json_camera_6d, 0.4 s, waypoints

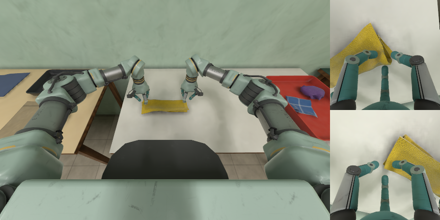R 140 -78 716, 0 58 82, -100 2 -1, 37, tips 0 -25 148, 24 14 146, -24 14 146. L -138 -67 707, 0 58 82, -100 -1 1, 38, tips 0 24 147, 24 -14 146, -25 -15 146. Base. Head 0 54. Camera 587, 0 -58 -82
{"right": {"position": [0.140, -0.078, 0.716], "rotation": [0.027, 0.816, -0.577, -1.000, 0.023, -0.015], "gripper": 0.037, "thumb": [0.000, -0.025, 0.148], "index": [0.024, 0.014, 0.146], "middle": [-0.024, 0.014, 0.146]}, "left": {"position": [-0.138, -0.067, 0.707], "rotation": [-0.017, 0.817, -0.576, -1.000, -0.015, 0.008], "gripper": 0.038, "thumb": [0.000, 0.024, 0.147], "index": [0.024, -0.014, 0.146], "middle": [-0.025, -0.015, 0.146]}, "base": [0.000, 0.000, 0.000], "head": [0.001, 0.950]}

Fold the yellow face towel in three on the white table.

{"right": {"position": [0.102, -0.031, 0.672], "rotation": [0.477, 0.720, -0.505, -0.879, 0.391, -0.273], "gripper": 0.067, "thumb": [0.000, -0.042, 0.146], "index": [0.036, 0.021, 0.147], "middle": [-0.035, 0.021, 0.146]}, "left": {"position": [-0.107, -0.026, 0.668], "rotation": [-0.433, 0.737, -0.519, -0.901, -0.354, 0.249], "gripper": 0.067, "thumb": [0.000, 0.041, 0.146], "index": [0.036, -0.021, 0.146], "middle": [-0.036, -0.021, 0.146]}, "base": [0.000, 0.000, 0.000], "head": [0.001, 0.949]}
